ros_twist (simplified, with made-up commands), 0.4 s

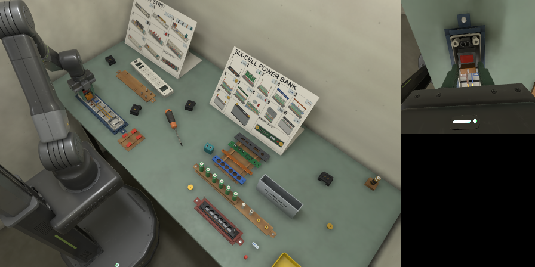R 321 332 862, 0 0 -100, 100 0 0, 39. Base. Camera 31 -693 1944, 39 38 -84, 70 -72 1

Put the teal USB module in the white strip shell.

twist: {linear: {x: 0.000, y: -0.001, z: 0.018}, angular: {x: 0.00, y: 0.00, z: 0.00}}
gripper: {position: 0.044}
cmd_vel: {linear: {x: 0.000, y: 0.000}, angular: {z: 0.000}}
